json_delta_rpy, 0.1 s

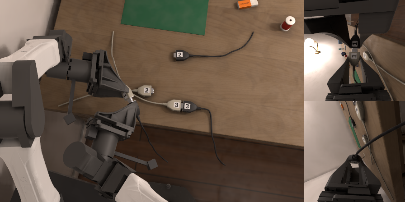R 375 214 77, 98 8 -18, -19 44 -88, 30. L 407 248 85, 22 -92 -32, -23 27 -94, 31. Camera 214 112 856, 24 7 -97, 29 -96 0

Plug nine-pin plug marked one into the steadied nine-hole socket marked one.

{"right": {"position": {"x": 0.3, "y": 1.5, "z": 2.0}, "rotation": {"roll": 0.7, "pitch": -0.2, "yaw": 0.0}, "grip": 0.27}, "left": {"position": {"x": 0.4, "y": 1.2, "z": 2.3}, "rotation": {"roll": 0.5, "pitch": 0.2, "yaw": -0.5}, "grip": 0.28}}
